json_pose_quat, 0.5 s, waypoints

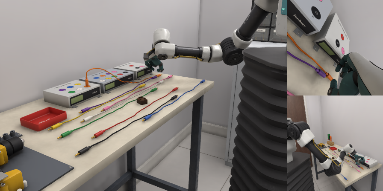R 377 -555 33, -38 -28 -88, 60 -80 -1, 11, tips 17 29 106, 17 66 107, 6 44 74, -10 41 65, -21 39 59. Base. Camera 599 807 390, -11 -94 -33, -99 12 -1
{"arm": {"position": [0.377, -0.555, 0.033], "rotation": [0.074, 0.920, 0.306, -0.231], "gripper": 0.011, "thumb": [0.017, 0.029, 0.106], "index": [0.017, 0.066, 0.107], "middle": [0.006, 0.044, 0.074], "ring": [-0.010, 0.041, 0.065], "little": [-0.021, 0.039, 0.059]}, "base": [0.000, 0.000, 0.000]}

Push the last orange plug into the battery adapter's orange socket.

{"arm": {"position": [0.380, -0.561, 0.027], "rotation": [0.111, 0.859, 0.452, -0.213], "gripper": 0.012, "thumb": [0.017, 0.028, 0.106], "ring": [-0.010, 0.040, 0.066], "little": [-0.021, 0.040, 0.059]}, "base": [0.000, 0.000, 0.001]}
